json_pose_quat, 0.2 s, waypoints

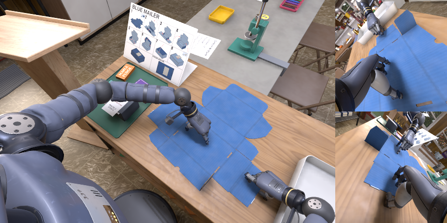R 528 -247 1, 1 17 -99, 6 98 17, 26, tips 17 18 106, 16 75 107, 6 44 74, -10 40 66, -22 39 60. L 528 49 14, 1 -1 -100, -12 99 -1, 67, tips 16 10 123, 15 -100 125, 6 -44 74, -10 -40 66, -22 -39 60. Base. Camera 213 -135 794, 34 41 -85, 73 -68 -4
{"right": {"position": [0.528, -0.247, 0.001], "rotation": [0.004, 0.033, 0.996, 0.086], "gripper": 0.026, "thumb": [0.017, 0.018, 0.106], "index": [0.016, 0.075, 0.107], "middle": [0.006, 0.044, 0.074], "ring": [-0.010, 0.040, 0.066], "little": [-0.022, 0.039, 0.060]}, "left": {"position": [0.528, 0.049, 0.014], "rotation": [0.004, -0.061, 0.998, -0.006], "gripper": 0.067, "thumb": [0.016, 0.010, 0.123], "index": [0.015, -0.100, 0.125], "middle": [0.006, -0.044, 0.074], "ring": [-0.010, -0.040, 0.066], "little": [-0.022, -0.039, 0.060]}, "base": [0.000, 0.000, 0.000]}

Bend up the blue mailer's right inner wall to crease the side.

{"right": {"position": [0.529, -0.244, -0.001], "rotation": [0.003, 0.032, 0.996, 0.087], "gripper": 0.025, "thumb": [0.017, 0.019, 0.106], "middle": [0.006, 0.044, 0.075], "ring": [-0.010, 0.040, 0.065], "little": [-0.021, 0.039, 0.060]}, "left": {"position": [0.527, 0.052, 0.004], "rotation": [0.000, -0.063, 0.998, 0.000], "gripper": 0.052, "thumb": [0.019, 0.008, 0.123], "index": [0.016, -0.091, 0.127], "middle": [0.006, -0.043, 0.075], "little": [-0.021, -0.039, 0.059]}}
